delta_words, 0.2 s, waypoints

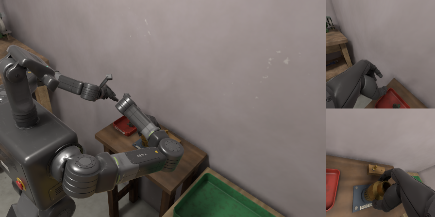R -2 941 957, 0 100 1, 97 0 26, 52, tips 15 12 124, 24 78 125, 7 80 125, -10 43 56, -22 42 51. L -177 863 1124, 60 75 28, 43 0 -90, 15, tips 14 -26 124, 15 -68 126, 7 -43 74, -10 -40 66, -21 -39 60. Base. Camera 1040, 5 63 77, 100 -8 0

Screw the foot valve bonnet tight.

R right 0 ccw 6 open 3t501499500i500503500m500501500r500500500l500500500 L right 0 close 1t500500500i499501500m500500500r500500500l500500500 B500500500
